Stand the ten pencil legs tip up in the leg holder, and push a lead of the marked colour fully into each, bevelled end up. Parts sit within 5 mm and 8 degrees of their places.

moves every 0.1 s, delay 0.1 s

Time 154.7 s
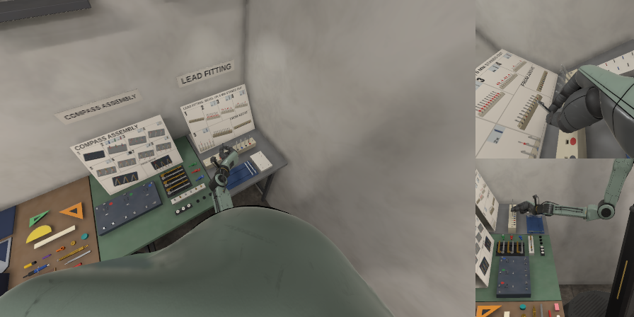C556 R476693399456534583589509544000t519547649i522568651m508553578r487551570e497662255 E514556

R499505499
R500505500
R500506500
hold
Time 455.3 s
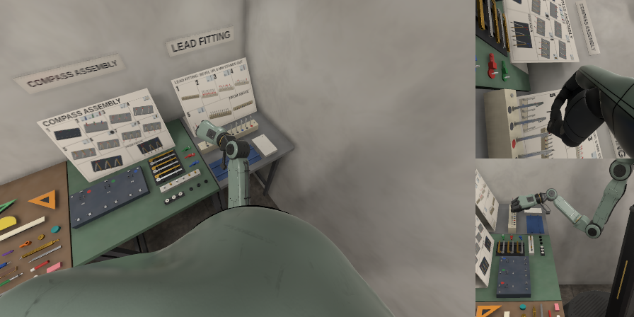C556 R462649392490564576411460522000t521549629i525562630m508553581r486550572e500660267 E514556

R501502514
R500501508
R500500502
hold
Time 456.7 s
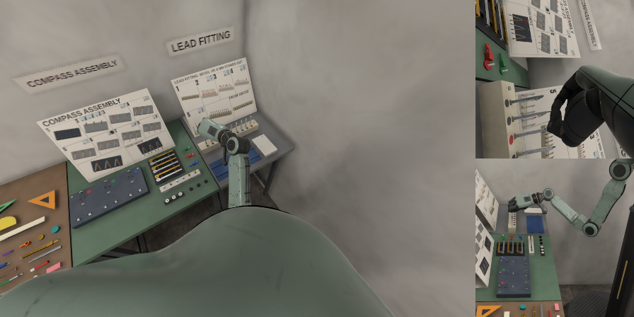C556 R463651397490564576411460522000t521549629i525562630m508553581r486550572e500659272 E514556

R500501498507501502500
R500501497511500503500
R501501497514500504500
R501501496515501505500t501504498i500497499m500500499r500501499
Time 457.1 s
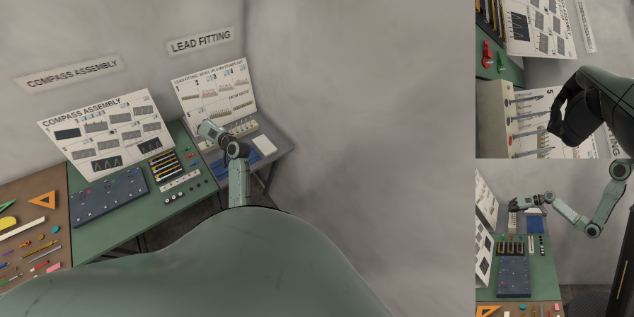C556 R462651397489556582412456518000t521549629i525562630m508553581r486550572e500660267 E514556

R501501496515501505500m500500498r500501498
R501502497515500504500
R502502497514501504500
R502503497514501504500
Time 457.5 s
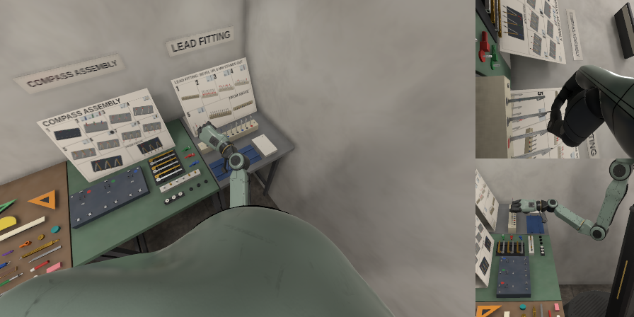C556 R463650395486536592415447508000t521549629i525562630m508553580r486551570e500661259 E514556

R501503497513501504500m500500501r500500501
R502502499i501497498
R501502500502500501500
R500502500501500500500
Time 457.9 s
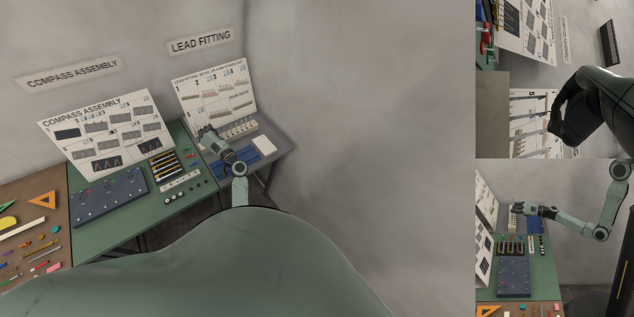C556 R463650395486520597418442500000t521549629i525562630m508553580r486551571e500662255 E514556

hold
R500501500
hold
R502500501
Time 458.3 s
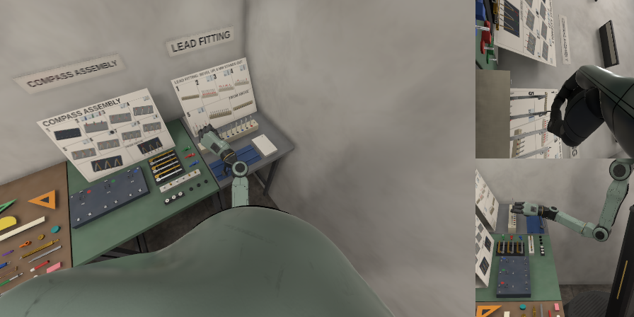C556 R463650395486519597419442500000t522550629i526562630m508553580r486551571e500662255 E514556

R503500502
hold
Ri500497499m500500499r500500499
Rt501502499i500498499m500501500r500499500
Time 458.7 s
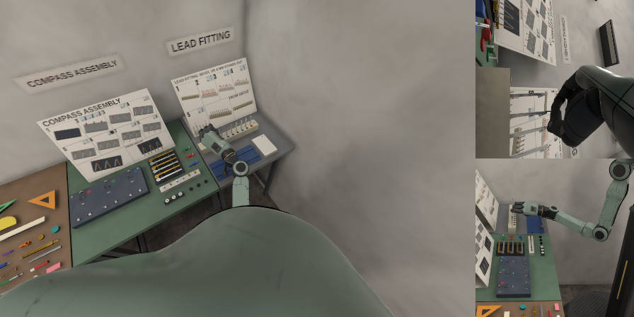C556 R464650395486519597418442500000t522550629i526562630m508553580r486551571e500662255 E514556

Rm500500501r500499501
hold
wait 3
R501501501
hold
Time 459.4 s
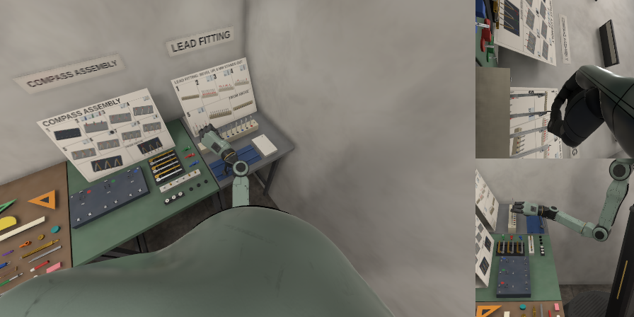C556 R464650395486519597418442500000t521549629i525562630m508553581r486550572e500662255 E514556

hold
R500500500m500500501
Rr500500501
hold
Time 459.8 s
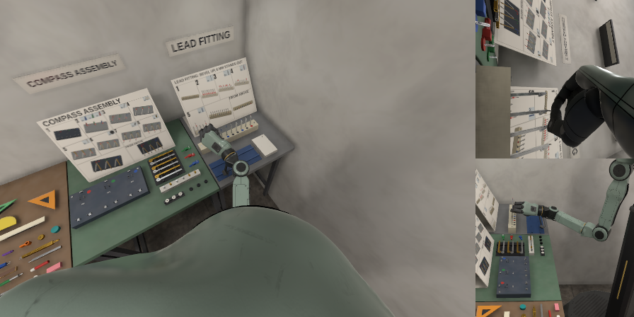C556 R464650395486519597418442500000t521549629i525562630m508553581r486550572e500662256 E514556

R499500499502500497500
R499501499503500495500
R498501499504500494500
R498501500504500493500
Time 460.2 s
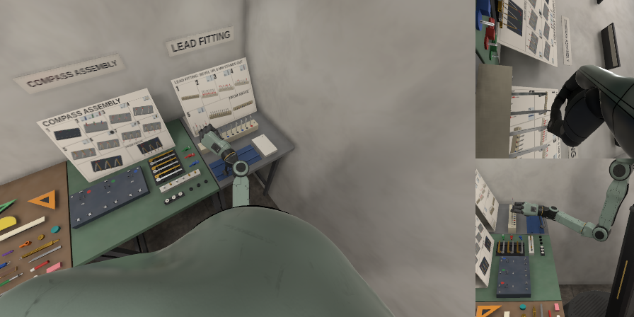C556 R464650395487517598416445498000t521549629i525562630m508553582r486550573e500662255 E514556

R499500500504500493500
R499500499503500494500
R500500499502500497500
R500500500
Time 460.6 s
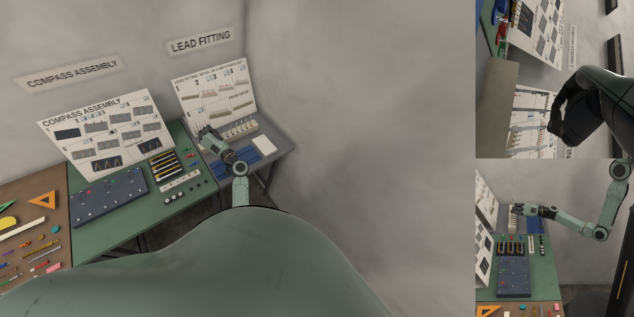C556 R463650395489513599411454496000t521549629i525562630m508553582r486550573e500662255 E514556

hold
hold
hold
R500501500
hold
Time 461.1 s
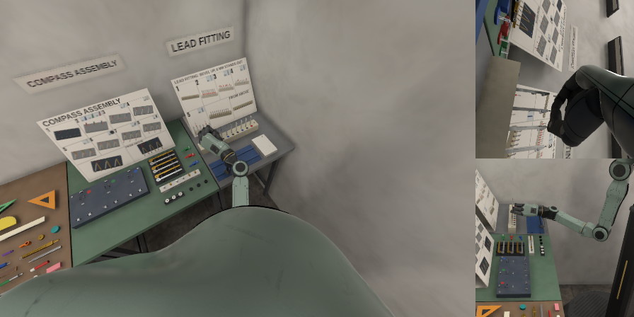C556 R463650395489512599411455495000t521549629i525562630m508553582r486550573e500662255 E514556

R500501499
hold
R500501500t501503498
Ri500497498m500500499r500500499
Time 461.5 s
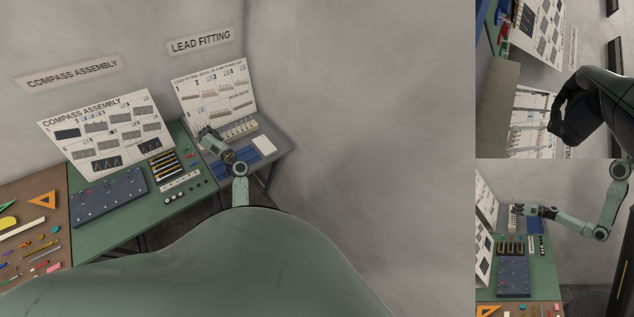C556 R463650394489512599411455495000t521549629i525562630m508553582r486550573e500662255 E514556

Rt501504498m500500498r500501498
Ri501496498
hold
R500501501
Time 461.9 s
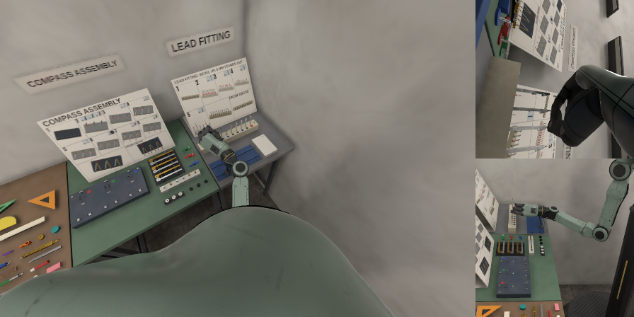C556 R463650395489512599411455495000t521550629i525562630m508553580r486551571e500662255 E514556

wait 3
Rm500500502r500499502
R500500500t501503499i500497499
Rt500501500i500499500m500500501r500500501
Rt500499500i500501500m500500499r500501498
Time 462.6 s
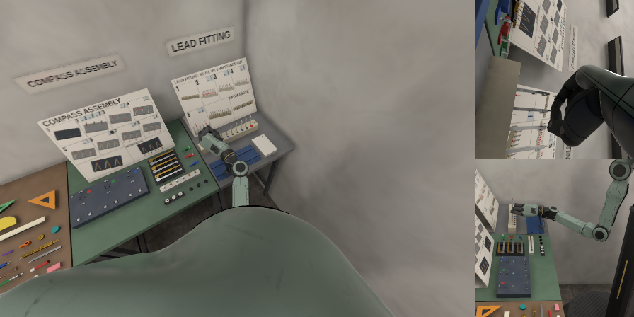C556 R463650395489512599411455495000t521550629i525562630m508553581r486550572e500662255 E514556

Rr500501498
Rt500498500i500501500m500500499
Ri500502500
Rt500497500i499504500m500500501r500499502
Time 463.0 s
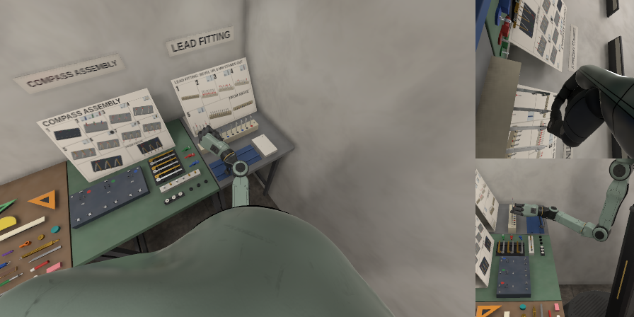C556 R463650395489512599411455495000t521548629i525563631m508553580r486551571e500662255 E514556

Rt501494500i499507500m500500505r500498505
Rm500500506r500499506
Rm500500506r500499505
Rm500500503r500499504
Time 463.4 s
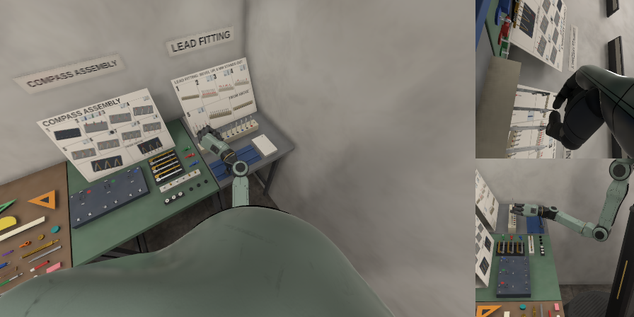C556 R463650395489512599411455495000t522543629i524570631m508552585r486549575e500662255 E514556

Rm500500503
hold
R500499500
R500497500
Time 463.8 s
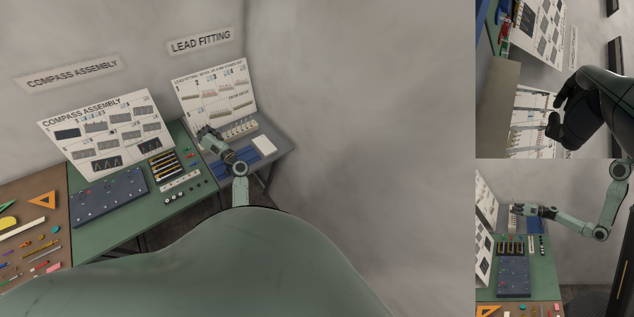C556 R463650395489512599411455495001t522542629i524571631m508552589r486548579e500662255 E514556

R500495500
R500495500
R500495500
hold
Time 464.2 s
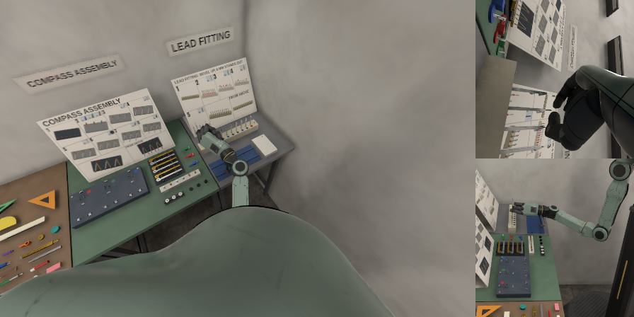C556 R463648395489512599411455495001t522542629i524571631m508552589r486548579e500662255 E514556

R500499500
hold
hold
R500499500496499500500t500504499i500496500
R500498500492498500500t500506499i500495500
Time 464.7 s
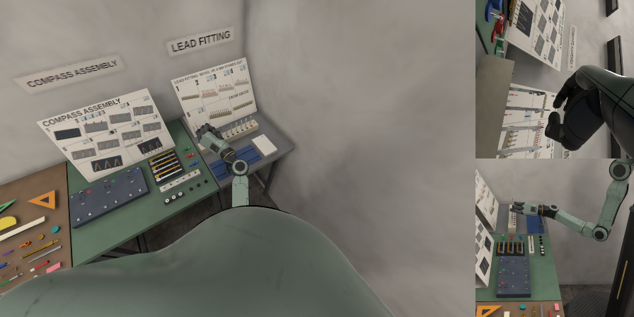C556 R463648395488513598411455495000t522542629i524571631m508552589r486548579e500662256 E514556

R500497501488498500500i500495500
R500497501484498500500t500504500i501495500
R500498501483498499500t500503500
R500498501481497500500t500499500i500499499
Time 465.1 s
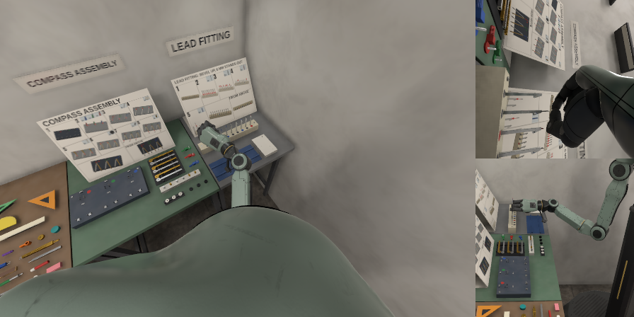C556 R463648395485532594411455502000t522548629i525564631m508552589r486548579e500661259 E514556

R500497501478497500500t501507496i501492495m500500498r500501499
R500497502475497500500t503515491i503485490m500500496r500500497
R501497503472496500500t504522486i505479485r500500496
R501497503470496500500m500500496
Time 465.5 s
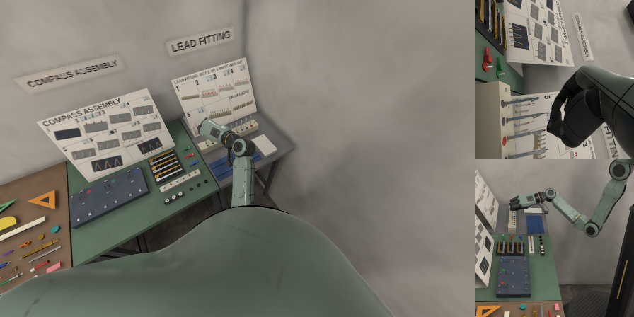C556 R463648395481561577410457512000t522549628i525562629m508552586r486548577e501659270 E514556

R500497503469496500500m500500496r500500497
R500497503469496500500i504481486m500500496r500500497
R500497503469496500500m500500496r500501497
R500498503471496500500m500500496r500501497
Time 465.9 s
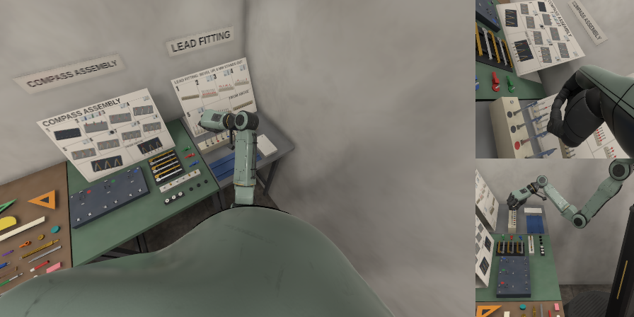C556 R463648394478589540409466525000t522549628i526562629m508552581r486548573e502651291 E514556

R500499502475496500500m500500496r500501497
R499500502480497500500m500501497r500501497
R499504502488498499500m500501498r500501497
R499507502495499499500m500501499r500501498
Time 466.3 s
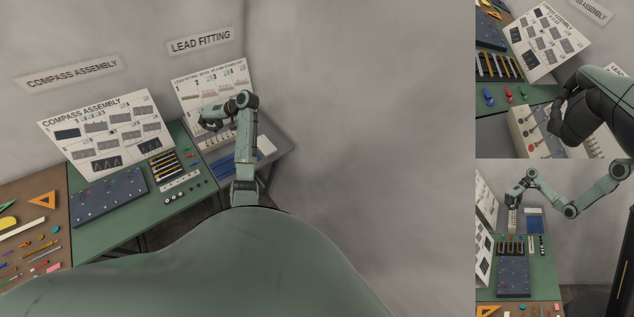C556 R463649394477597506408476531000t522549628i526562629m508553577r486550569e503640308 E514556

R499505501r500502499
R499501501
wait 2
R500501500
R500503500
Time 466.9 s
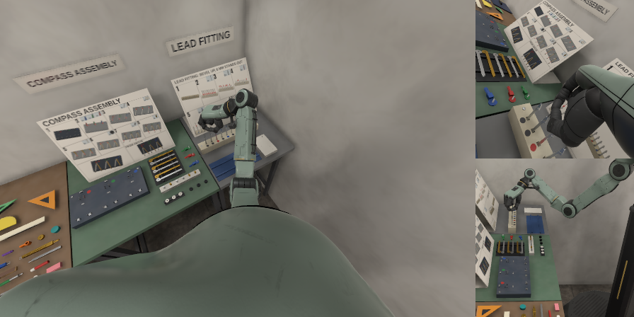C556 R463650394478597504407477531000t522549628i526562629m508554576r486552568e503639310 E514556

R500503500
R501502500
R501502500
R501503500t504521486
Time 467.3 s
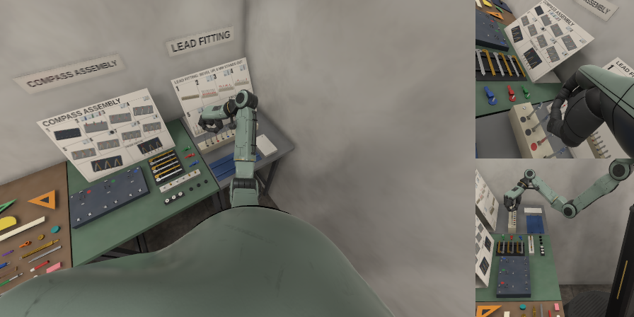C556 R463651394478597504407477530000t522549628i526562629m508554576r486552568e503639310 E514556

R501505500
R500506499
R499507499
R498508499
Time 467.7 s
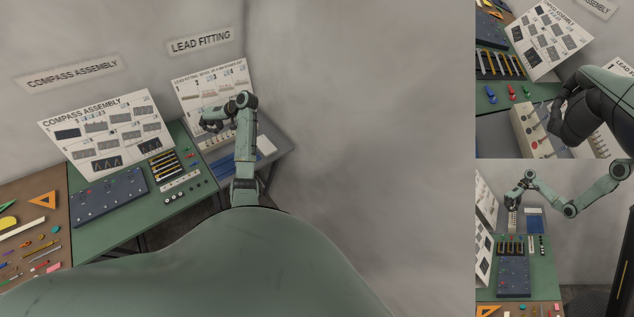C556 R463652395477597504408477530000t522549628i526562629m508554576r486552568e503639310 E514556

R497508499499500500500
Ri504480487
R497507500
R497507500
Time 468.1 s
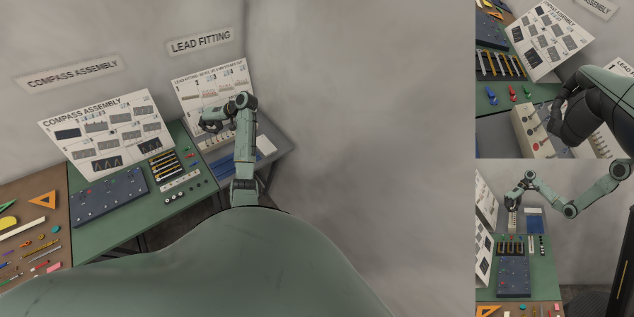C556 R462652394477597504408477531000t522549627i526562629m508554576r486552568e502639310 E514556

hold
hold
hold
R497508501
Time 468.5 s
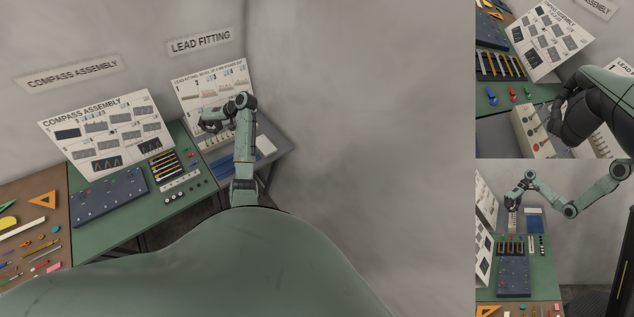C556 R462652394477597504408477531000t522549628i526562629m508554576r486552568e502639310 E514556

hold
R497509501
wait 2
R496509501
hold
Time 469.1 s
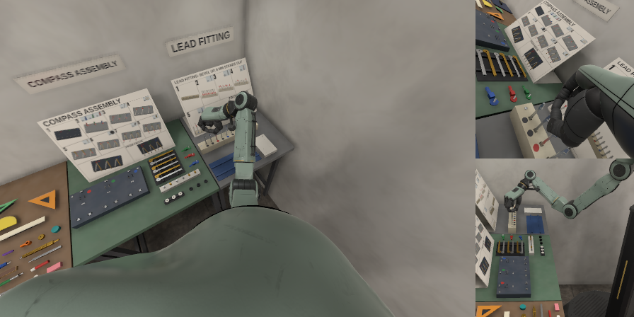C556 R462652394477597504408477531000t522549627i526561629m508554576r486552568e502639310 E514556

Ri504481487
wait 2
R496509501
R495509501
hold
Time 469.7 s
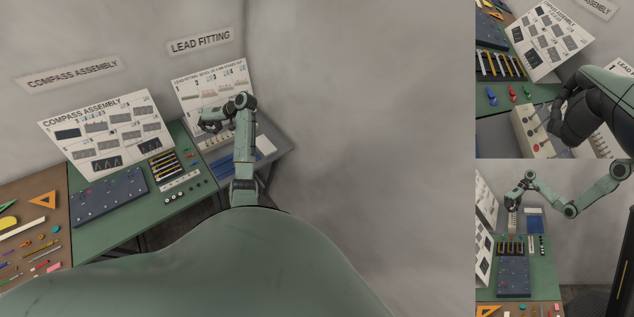C556 R461652394477597504408477531000t522549627i526561629m508554576r486552568e502640310 E514556

hold
R495508501
hold
hold
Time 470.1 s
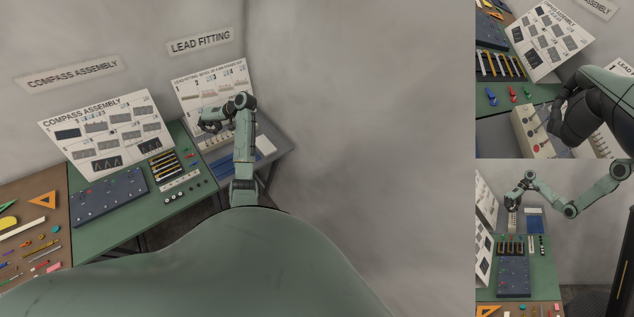C556 R461652394477597504408477531000t522549627i526561629m508554576r486552568e502640310 E514556

R494508502
hold
hold
R493508501
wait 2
R494509501
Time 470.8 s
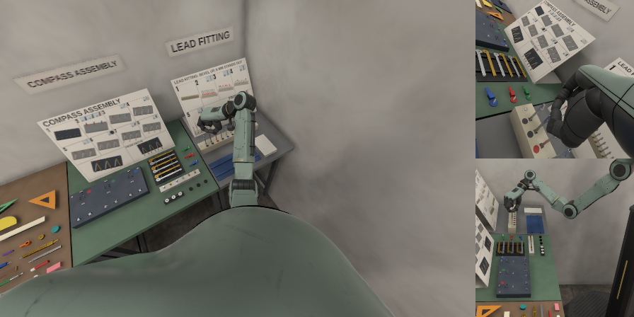C556 R461652394477597504408477531000t522548627i526561629m508554576r486552568e501640310 E514556

R494510501
R495512501
R496513501
R496514501
R496514501
hold
R496515501
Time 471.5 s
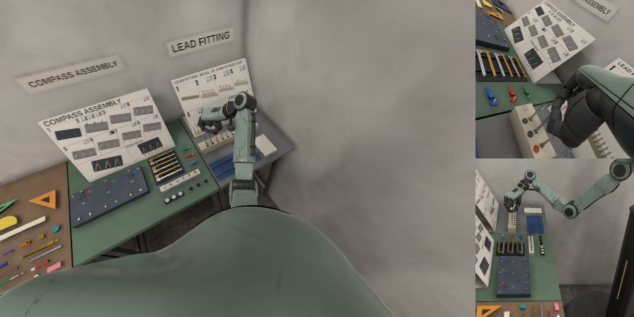C556 R461652395477597504408476530000t522548627i526561628m508554576r486552568e502640310 E514556

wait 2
R498509501
R499505501
R499504501
hold
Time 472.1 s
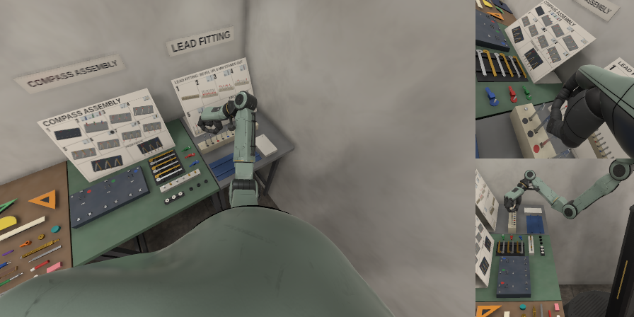C556 R462652394477597504408477531000t522548627i526561629m508554576r486552568e502639310 E514556

R498506500
R498508501
R499510501
R499512501
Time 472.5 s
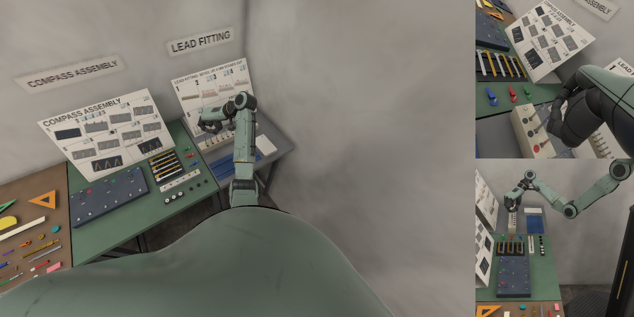C556 R461652394477597504408477530000t522549627i526561629m508554576r486552568e502640310 E514556

R499513501
R500515501
R500516501
R499516501
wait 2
R500512502
R500509502
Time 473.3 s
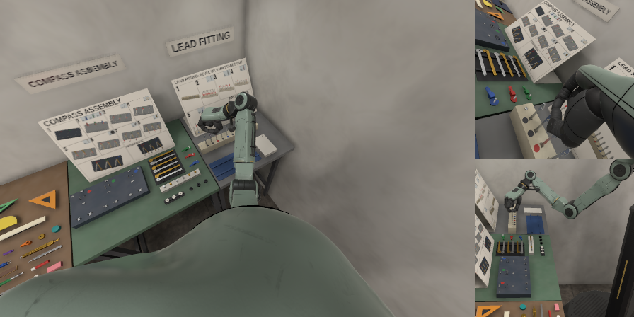C556 R461653395477597504408476530000t522549627i526562628m508554576r486552568e502640310 E514556

R499509502
R498509501
hold
R498509502
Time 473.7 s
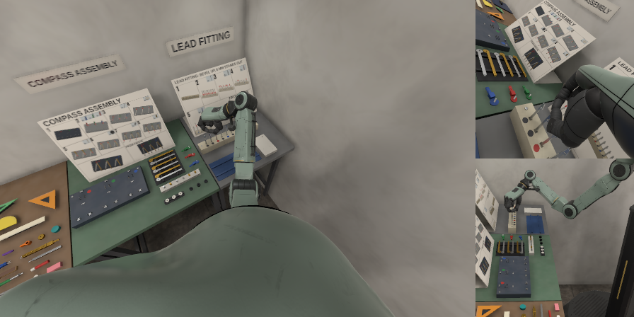C556 R462652394477597504408477530000t522549627i526562628m508554576r486552568e502640310 E514556

hold
hold
hold
R497509502
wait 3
R497509502
hold
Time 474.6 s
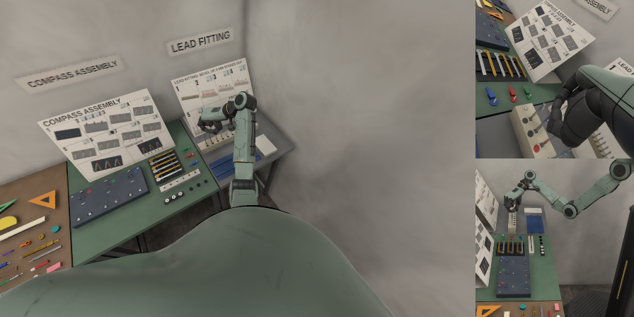C556 R461652394477597504408477530000t522549627i526561628m508554576r486552568e502640310 E514556

hold
R496509502
R495509502
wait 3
R495509502
Rt504521488i504482489
Rt503519490i503484491
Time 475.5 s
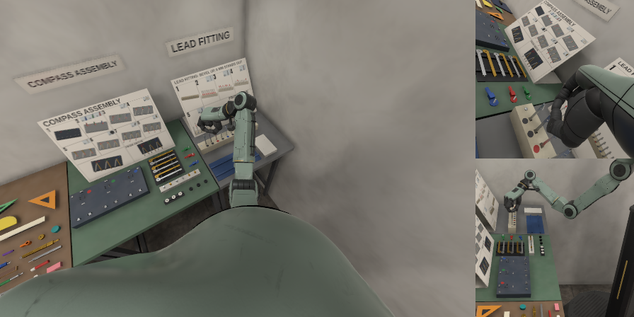C556 R461652394477597504408477531000t522548627i526561628m508554576r486552568e501640310 E514556

Rt503516492i503486493m500500501r500499501
R495509502t502514494i502489495m500500502
Rt502511495i502491496m500499503r500499502
R494509502t501508497i501494498m500499503r500499503
Rt501505498i501497499m500499503r500499503
Rt501504500i500499501m500500504r500499504
Rm500500504
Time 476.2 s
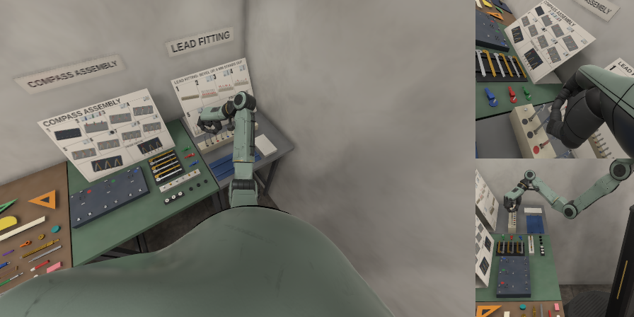C556 R460652394477597504408477531000t522547627i526560628m508553580r486550571e501640310 E514556

Rr500499503
Ri500499501m500500502
hold
R496510501r500500501
R496511501
R497512501
R498513501
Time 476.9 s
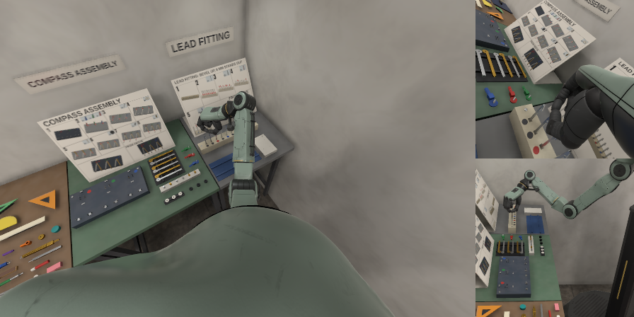C556 R460653395477597504408477530000t522546628i526560628m508552585r486549576e501640310 E514556

R498514501
R498514501m500500501
R498514501
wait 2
R499513500
R500511500
R500512500
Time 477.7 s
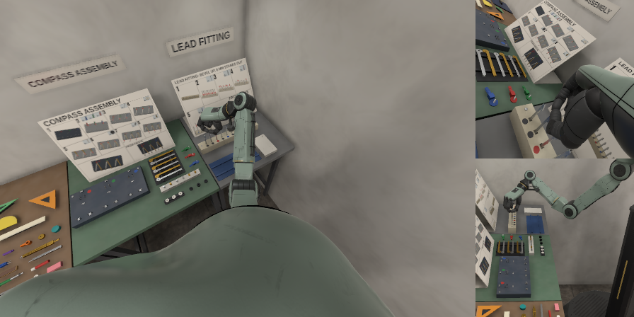C556 R461653394477597504408477530000t522547627i526561627m508552586r486549576e502640310 E514556

R500513501
hold
R501513501
hold
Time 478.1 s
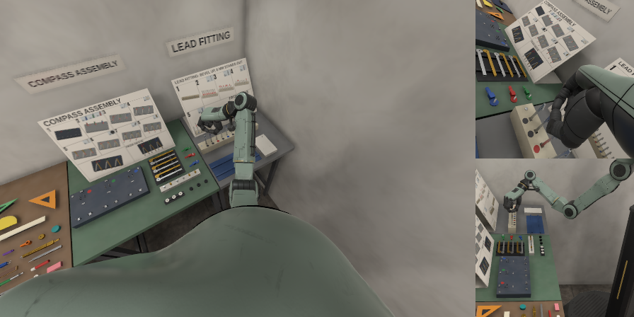C556 R461653394477597504408477530000t522547627i526562628m508553586r486549576e502640310 E514556

hold
hold
hold
R501513502t501505499i500496501m500500499
Rr500500499
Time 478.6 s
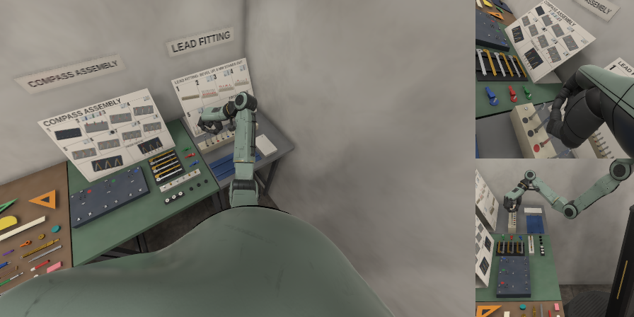C556 R462653394477597504408477530000t522547627i526562628m508553586r486549576e502640310 E514556

Rt501506498
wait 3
R501513502
Rm500500499
hold
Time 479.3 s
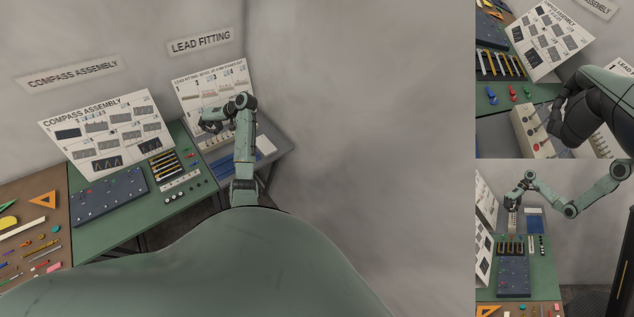C556 R462653395477597504408477530000t522548627i526562628m508553585r486549575e502639310 E514556

hold
Ri500495500
R499510501
R499507500t501507498
